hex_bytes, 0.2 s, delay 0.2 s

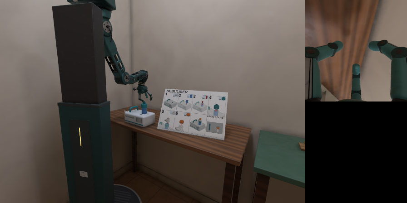R -51 255 1393, 36 85 39, 77 -50 39, 60, tips 0 -38 153, 33 19 152, -33 19 153. Base. Camera 392, 0 20 98, 100 -1 0

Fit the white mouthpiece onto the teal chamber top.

8437677EE7F5840495979800800800800800800800800800800800800
